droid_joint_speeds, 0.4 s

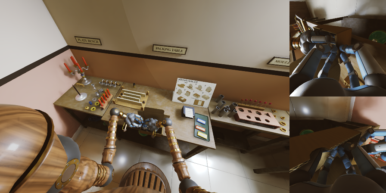R joints -46 1 25 90 42 -74 -34, 521 127 805, 4 71 -71, 65 52 55, 6, tips 0 -13 178, 12 0 177, -1 13 178, -15 0 179. L joints 1 -5 17 101 52 -100 -56, 513 166 861, 12 -75 -64, -65 43 -63, 25, tips 0 22 178, 16 1 176, 0 -23 179, -25 2 179. Torso joints 513. Base. Camera 109 21 1755, 64 16 -75, 24 -97 0

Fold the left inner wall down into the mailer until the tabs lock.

[-0.01, 0.01, -0.01, -0.01, -0.01, 0.01, 0.01, 0.89, 0.000, -0.003, 0.002, 0.006, 0.000, 0.002, 0.003, 0.004, 0.001, 0.000, 0.000, 0.000, -0.01, 0.04, -0.01, 0.03, -0.12, -0.09, 0.12, 0.92, 0.000, 0.006, 0.009, 0.027, -0.016, 0.012, 0.000, 0.010, -0.001, 0.000, 0.015, 0.005, 0.000, 0.000, 0.000, 0.000]
